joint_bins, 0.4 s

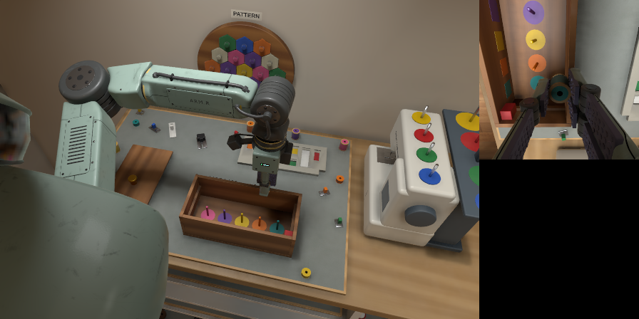R joints -29 102 78 121 -106 -95 -4, 560 -220 134, 1 0 -100, 100 0 1, 21. Torso joints 605. Base. Camera 70 -277 788, 64 15 -76, 23 -97 0

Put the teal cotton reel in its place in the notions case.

152 133 130 131 124 133 101 29 128 128 128 128
